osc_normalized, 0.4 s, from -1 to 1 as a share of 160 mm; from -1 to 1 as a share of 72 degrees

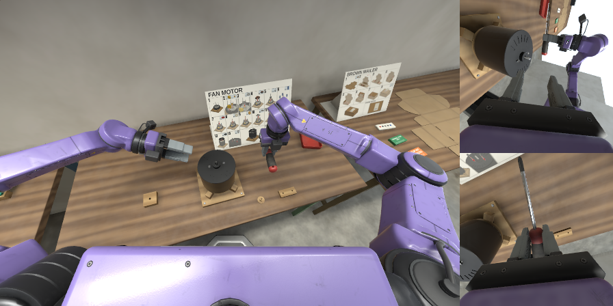R 474 -155 173, 0 0 -100, 8 -100 0, 27. L 404 144 269, -1 -91 -43, -3 -42 90, 49. Base. Head 0 57. Camera 120 0 719, 54 0 -84, 0 -100 0

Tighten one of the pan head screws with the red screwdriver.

[-0.124, 0.191, 0.218, -0.001, 0.005, -0.362, 1.00, -0.013, -0.181, 0.088, -0.132, 0.020, 0.000, -0.05, 0.000, 0.000, 0.000, 0.000, 0.000]
